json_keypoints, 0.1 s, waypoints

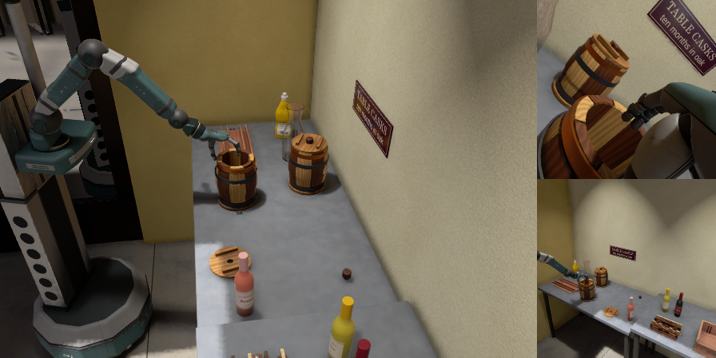R 715 105 216, 29 4 -96, 95 13 29, 81, tips 15 -2 124, 24 94 125, 7 94 125. Base. Camera 1101 -1343 1169, -12 80 -58, 99 15 1
{"arm": {"points": [680.0, 99.9, 330.4, 667.3, 98.6, 200.9, 762.7, 111.3, 230.6], "thumb": [15.0, -1.6, 124.2], "index": [24.0, 94.1, 125.4], "middle": [6.7, 94.0, 125.2]}, "base": [0.0, 0.0, 0.000]}

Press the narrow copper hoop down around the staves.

{"arm": {"points": [676.0, 99.4, 337.3, 664.2, 98.2, 208.0, 758.0, 110.7, 237.3], "thumb": [15.0, -0.6, 124.4], "index": [23.6, 94.3, 125.3], "middle": [6.7, 93.8, 125.2]}, "base": [0.1, 0.0, 0.000]}
